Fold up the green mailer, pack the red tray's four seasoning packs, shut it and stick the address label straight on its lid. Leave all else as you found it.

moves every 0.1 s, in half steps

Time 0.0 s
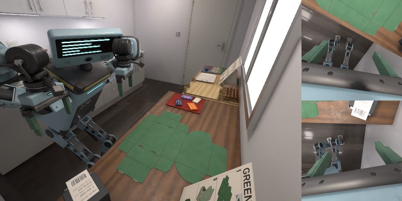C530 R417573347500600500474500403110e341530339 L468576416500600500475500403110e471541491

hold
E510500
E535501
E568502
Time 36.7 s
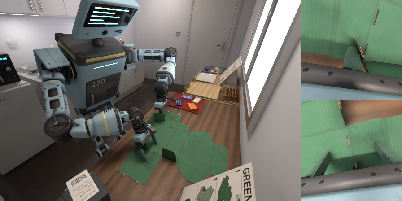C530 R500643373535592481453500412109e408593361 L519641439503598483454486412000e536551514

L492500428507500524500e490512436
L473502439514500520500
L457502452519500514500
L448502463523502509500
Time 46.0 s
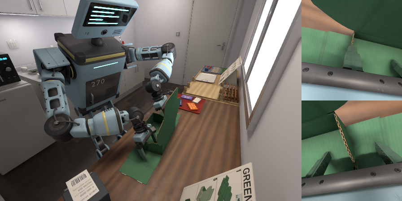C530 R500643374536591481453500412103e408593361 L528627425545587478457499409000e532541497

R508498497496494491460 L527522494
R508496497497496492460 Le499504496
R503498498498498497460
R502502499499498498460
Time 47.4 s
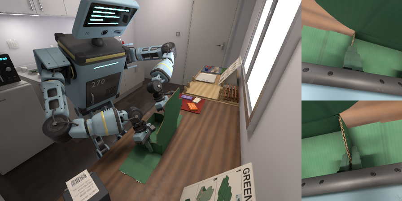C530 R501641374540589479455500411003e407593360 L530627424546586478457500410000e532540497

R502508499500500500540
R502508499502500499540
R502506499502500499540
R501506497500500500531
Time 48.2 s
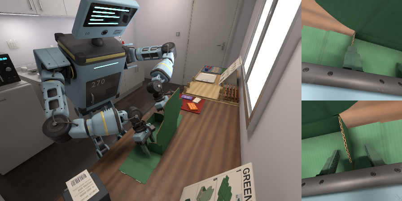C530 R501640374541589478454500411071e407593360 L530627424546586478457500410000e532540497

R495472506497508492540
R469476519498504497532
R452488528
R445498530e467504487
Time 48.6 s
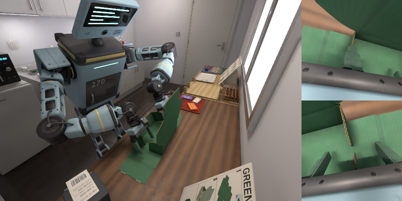C530 R493636379543587476451500413110e402594359 L530627424546586478457500410000e532540497

R465506519500500500500e477502491
R502514499499500498500
R525518487
R530518484501500502500
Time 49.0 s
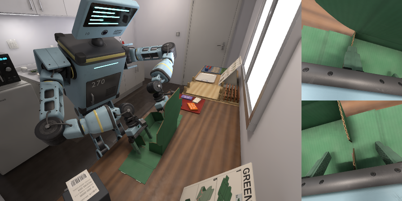C530 R493638379543587476451500413110e400594358 L530627424546586478457500410000e532540497

R530514484503500505500
R530514484505500507500
R526516485504500509500
R523518487506500513500
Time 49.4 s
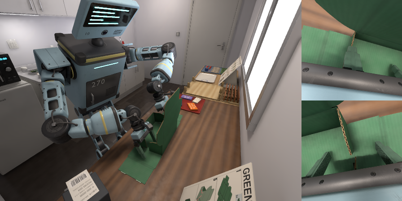C530 R499641375538590479451500413110e406594360 L530627424546586478457500410000e532540497

R516522491505500511500
R508528494499500506500
R502528499497500502500
hold
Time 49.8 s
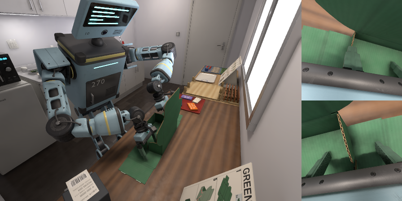C530 R501643374535592480451499413109e409594362 L530627424546586478457500410000e532540497

R498526501
hold
hold
R503512498497500495460 L512516497502506503500
R508500494496500491460 L515514494502510503500
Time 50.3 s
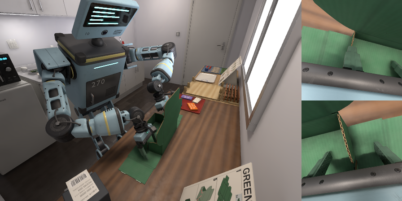C530 R501643374536591480452500413098e409594362 L530627424545587477455500411000e532540497

R508498494495502493460 L515512494
R505498497497502495460 L509512499
R502500499498500497460
R502502499499500498460
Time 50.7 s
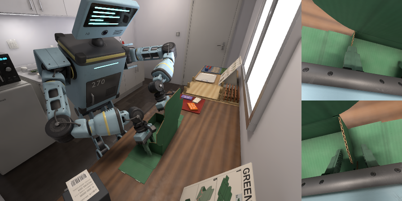C530 R502642374539590478451500413040e408594361 L531627424544587476453500412000e532540498

R502504499500500500460
R500504500500500500467
L508512502
L509512503
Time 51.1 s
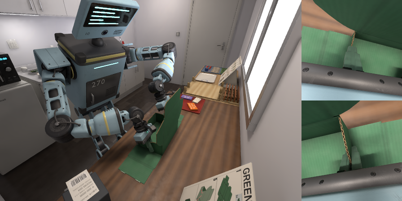C530 R502642374539590478451500413003e408594362 L531627424544587476453500412000e532540498

L508512504
hold
hold
hold
R502504499500500500540
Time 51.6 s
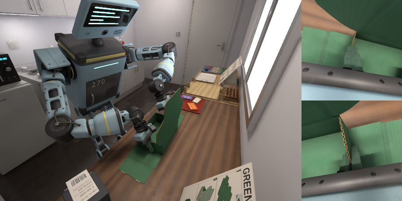C530 R502642374539590478451500413003e408594361 L532627424544587476453500412000e532540499

R502504499500500500540
R502504499500500500540
R500504500500500500527
hold
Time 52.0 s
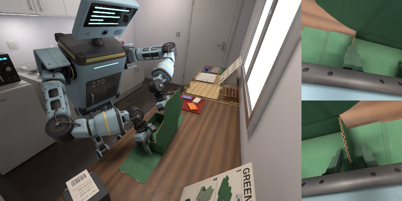C530 R502642374538590478451500413051e408594362 L532627424544587476453500412000e532540499

hold
R504496499499500496540e499494496
R508482497497504492540
R495472503495504493540
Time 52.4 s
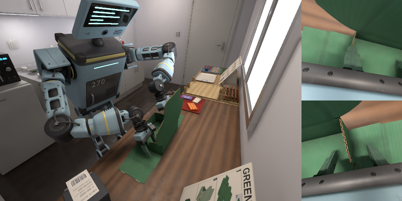C530 R502640374540588477450500414079e408593361 L532627424544587476453500412000e532540499

R468474520498502497532
R448484531
R442496532
R461506522499500498500
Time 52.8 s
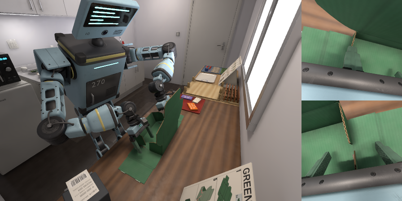C530 R492636379542587475449500414110e401594358 L532627424544587476453500412000e532540499

R498514501
R524516489e511498502
R530514484501500502500e519494504
R529514482502500503500
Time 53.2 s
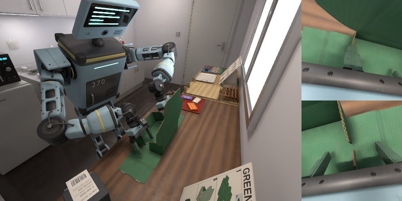C530 R494639378542587475449500414110e402594359 L532627424544587476453500412000e532540499

R528514484503500505500
R524516486504500509500
R523518487506500513500
R516522491505500511500
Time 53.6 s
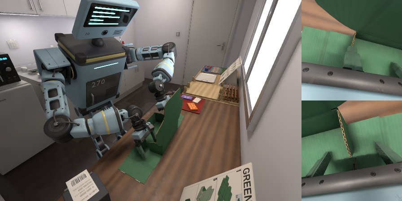C530 R500642375536591478449500414110e408594361 L532627424544587476453500412000e532540499

R508528497499500506500
R500528500
hold
L506512498
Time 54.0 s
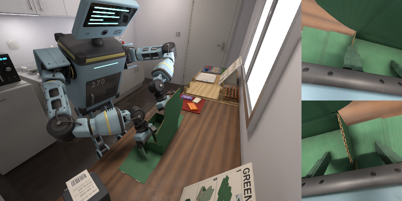C530 R501643375534592479449500414109e410594362 L532627424544586476453500412000e532540499

R497526499497500502500
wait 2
R503512498495500496460 L511508498500502500500
R508498494496500491460 L514504495500504500500
R507496493497500492460 L515504494502504499500
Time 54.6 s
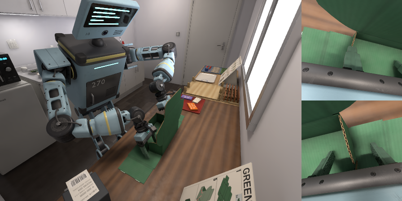C530 R502642374537590479449501414081e409594362 L533627424544586475452500413000e532540500

R502498496497500495460
R500500500496500498460
R500502500499500498460 L502504499
R500504500500500500460
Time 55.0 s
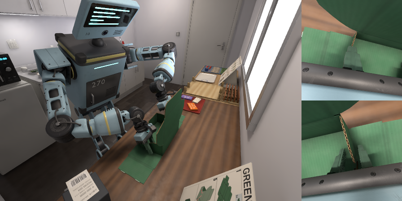C530 R502642374538590478449500414024e409594362 L533627424544586475451500413000e532540499

R499504498500500500469
hold
R500504500
hold
L503504501
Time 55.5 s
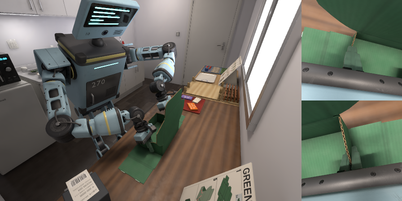C530 R502642374538590477449500414003e409594362 L533627424544586475451500413000e532540499

hold
hold
hold
R501504502500500500540
R501504502500500500540
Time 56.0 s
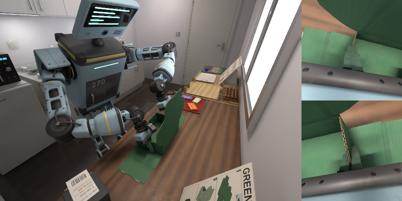C530 R502642374538590477449500414008e409594362 L533627424544586475451500413000e532540500

R500504500500500500540
R500504500499500498528
hold
hold
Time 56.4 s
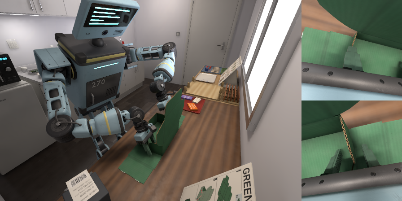C530 R502642374538589477449500414050e409594362 L533627424544586475451500413000e532540500

R501496497499502498540
R505480494497504492540
R494470502496504491540e489490488
R468474520498502497532
